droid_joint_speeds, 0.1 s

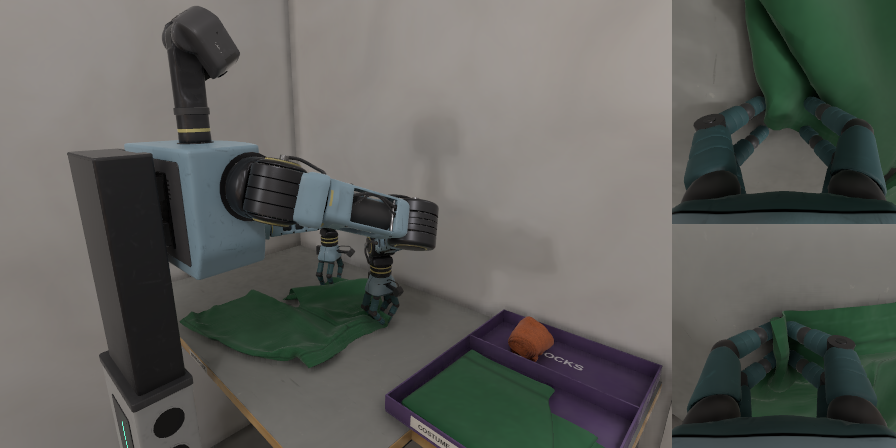R joints 71 26 -104 79 -104 66 72, 483 -114 15, 0 0 -100, -97 25 0, 2, tips 18 -11 129, 19 7 128, -19 8 128, -19 -10 129. L joints 42 10 -33 56 29 -89 42, 559 174 16, 0 0 -100, -93 -37 1, 37, tips 19 28 131, 19 -25 130, -19 -26 130, -19 26 130. Torso joints 767. Base. Camera -283 -747 574, 66 70 -27, 72 -69 -3

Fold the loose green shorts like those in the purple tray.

[0.00, 0.01, 0.00, 0.01, 0.00, 0.00, 0.01, 1.00, 0.000, 0.000, 0.000, 0.000, 0.000, 0.000, 0.000, 0.000, 0.000, 0.000, 0.000, 0.000, -0.01, 0.00, 0.00, 0.02, 0.00, -0.01, 0.01, 0.91, 0.000, 0.000, 0.000, 0.000, -0.024, 0.012, 0.000, -0.032, 0.012, 0.000, 0.034, 0.010, 0.000, 0.000, 0.000, 0.00]
